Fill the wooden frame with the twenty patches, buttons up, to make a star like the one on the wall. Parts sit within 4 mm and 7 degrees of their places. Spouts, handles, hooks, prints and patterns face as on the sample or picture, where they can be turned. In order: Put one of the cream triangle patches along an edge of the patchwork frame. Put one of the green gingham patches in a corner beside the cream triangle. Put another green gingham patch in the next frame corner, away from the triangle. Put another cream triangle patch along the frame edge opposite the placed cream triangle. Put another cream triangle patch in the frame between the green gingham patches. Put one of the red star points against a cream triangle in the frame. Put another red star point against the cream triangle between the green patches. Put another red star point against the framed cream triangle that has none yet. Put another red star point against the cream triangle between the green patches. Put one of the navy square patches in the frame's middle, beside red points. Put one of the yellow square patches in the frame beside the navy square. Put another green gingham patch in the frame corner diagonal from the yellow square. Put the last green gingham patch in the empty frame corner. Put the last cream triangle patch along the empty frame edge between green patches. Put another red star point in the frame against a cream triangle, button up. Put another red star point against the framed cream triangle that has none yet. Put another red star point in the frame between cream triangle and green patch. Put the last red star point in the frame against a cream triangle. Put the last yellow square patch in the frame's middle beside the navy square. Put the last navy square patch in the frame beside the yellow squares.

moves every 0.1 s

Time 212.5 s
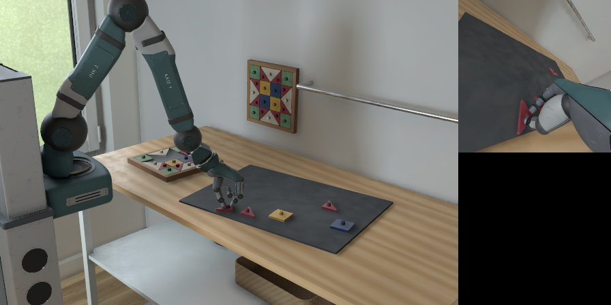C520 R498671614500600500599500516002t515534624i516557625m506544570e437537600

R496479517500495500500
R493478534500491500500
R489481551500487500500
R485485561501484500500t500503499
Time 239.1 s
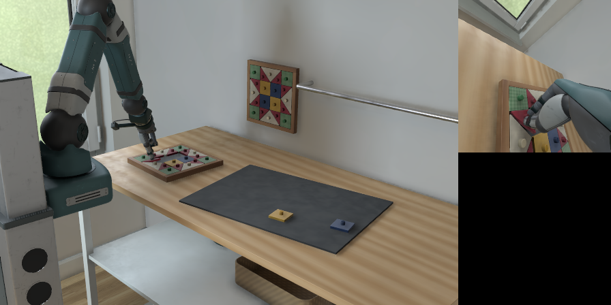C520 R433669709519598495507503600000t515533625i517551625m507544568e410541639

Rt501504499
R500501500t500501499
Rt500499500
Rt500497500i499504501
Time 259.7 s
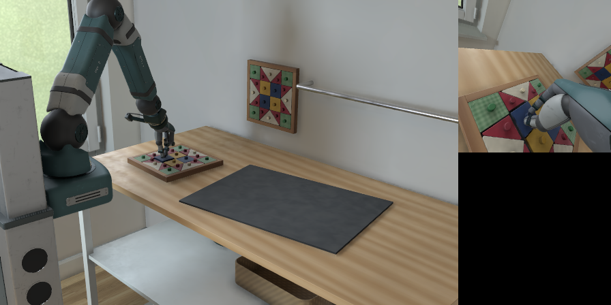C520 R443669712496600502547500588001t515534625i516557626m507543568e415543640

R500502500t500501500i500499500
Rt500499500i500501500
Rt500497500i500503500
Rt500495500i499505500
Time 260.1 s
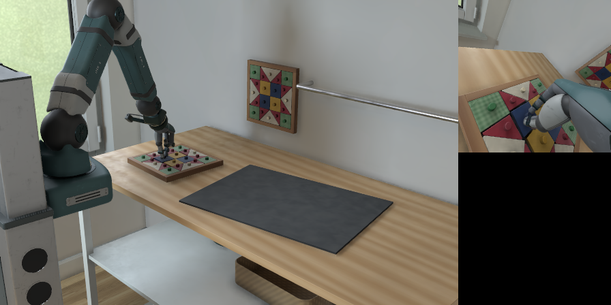C520 R443670712496600502547500588003t515533625i516558626m507543568e415543640

Rt500491499i499510499m500500502
Rt500495499i499508499
Ri500504499m500500502
Rt500501500m500500502
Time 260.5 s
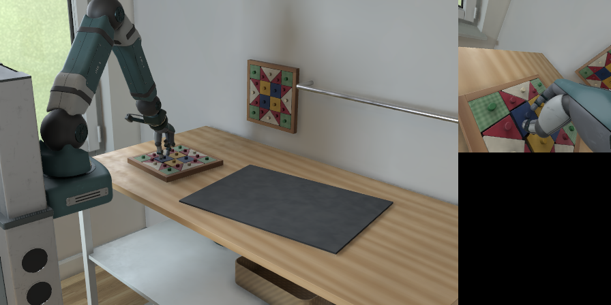C520 R443670712496600502547500588013t515526624i515566625m507543571e415543640

Rm500500502
Rm499500502
Rm499500502
Rm500500502
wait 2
R500493500
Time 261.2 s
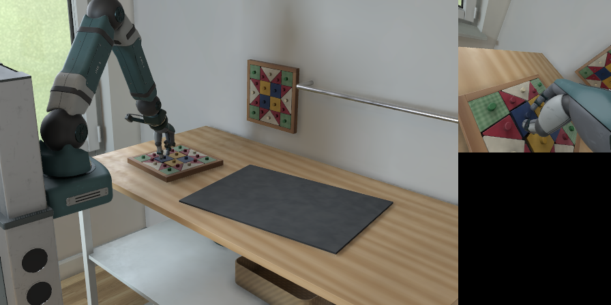C520 R443670712496600502547500588013t515527624i515567625m507543573e415543640

R498487501
R490484506499496499500
R482486512499492498500
R480491514499491497500
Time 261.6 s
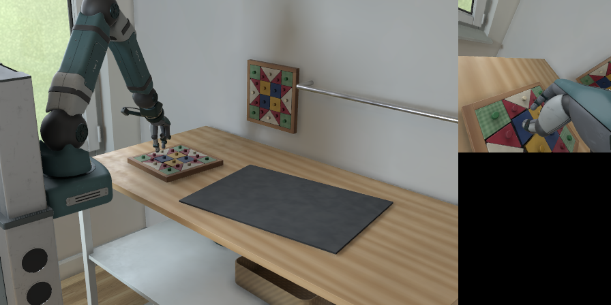C520 R438664716498600501540500592013t515527624i515567625m507543574e412541638

R482497513499492498500
R486501510499494498500
R489503507500496499500
hold
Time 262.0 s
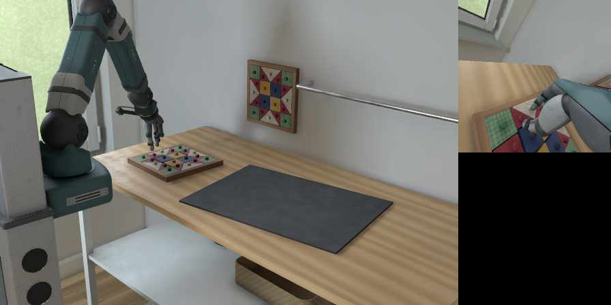C520 R434664719500600500533500594013t515527624i515567625m507543574e410541640

hold
R499501500
hold
hold
hold
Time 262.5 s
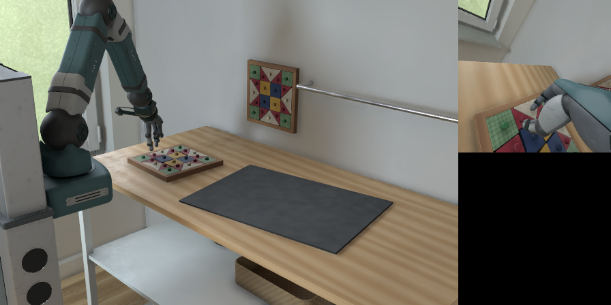C520 R433664719500600500533500594013t515527624i515567625m507543574e410542640

R498503505500499500500
R497507511500498500500
R495510515500498500500
R495511516500498500500
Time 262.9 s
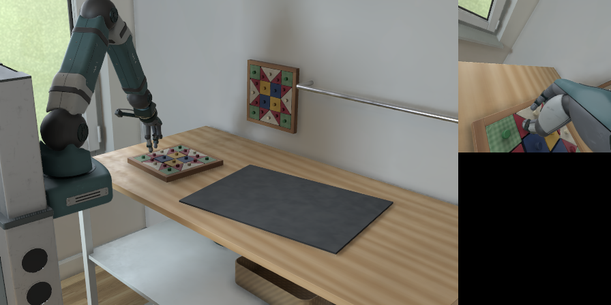C520 R432667724500600500531500595013t515527624i515567625m507543574e410544644

R497510511
R499509504
R501505499
R502502498
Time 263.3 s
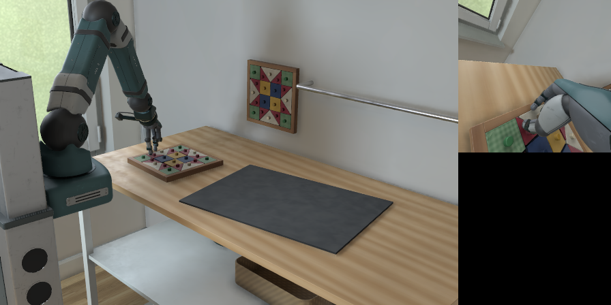C520 R432670725500600500530500595013t515527624i515567625m507543574e411547647

R503500498500501500500
R503500498
hold
hold
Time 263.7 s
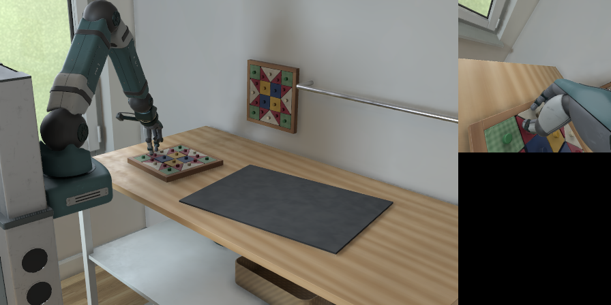C520 R432671725500600500531500595013t515527624i515567625m507543574e411547647

hold
hold
R500498500
R499496501
R498493501
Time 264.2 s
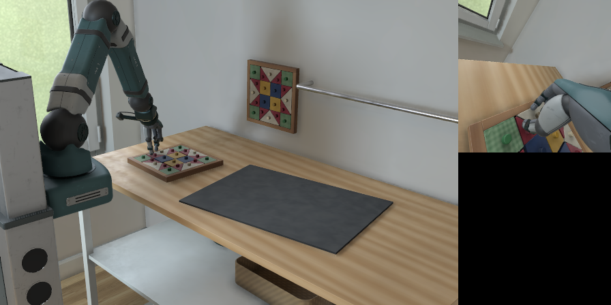C520 R432670725500600500531500595013t515527624i515567625m507543574e411546646

R498491501
R499489500
R500488500
R500491500
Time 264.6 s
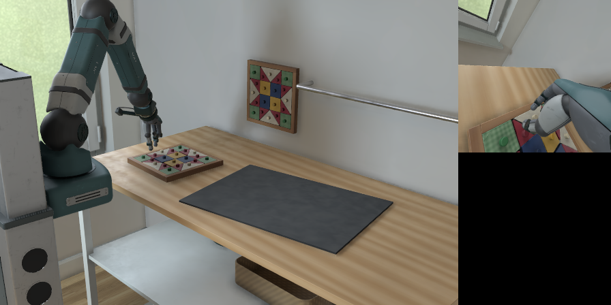C520 R432666725500600500531500595013t515527624i515567625m507543574e410544644

R500494500
hold
hold
hold
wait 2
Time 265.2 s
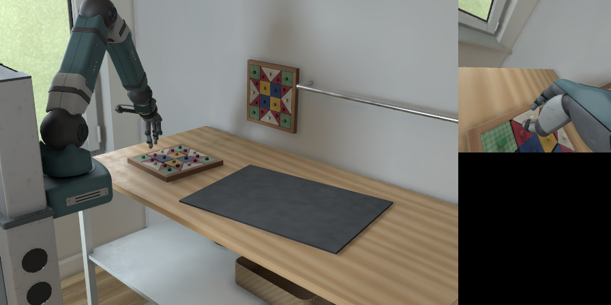C520 R432664725500600500531500595013t515527624i515567625m507543574e410544643

R506498501500501500500
R515496502500502500500
R527496504500505500500
R536498506500506500500
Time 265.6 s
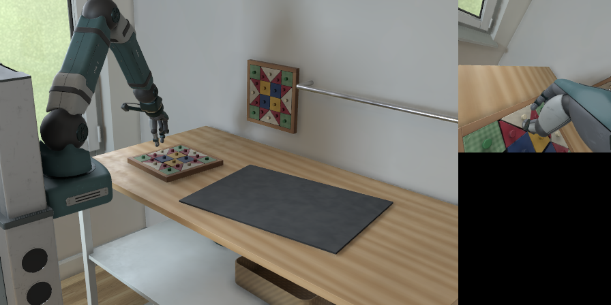C520 R439663727500600500535500594013t515527624i515567625m507543574e412544643

R542500507500507500500
R544501507500507500500
R538501506501506500500
R528502503501504500500
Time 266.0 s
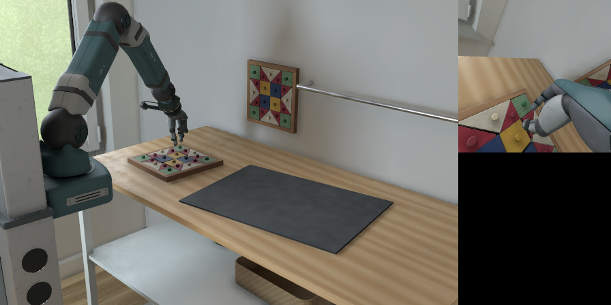C520 R455663729500600500544500590013t515527624i515567625m507543574e418548645

R519502502500503500500
R513503501
hold
hold
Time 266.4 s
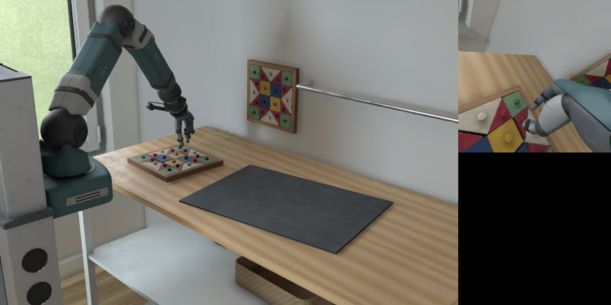C520 R459664730500600500545500589013t515527624i515567625m507543574e421550646

R501500500
R501500500
hold
hold
R501504497501501500500
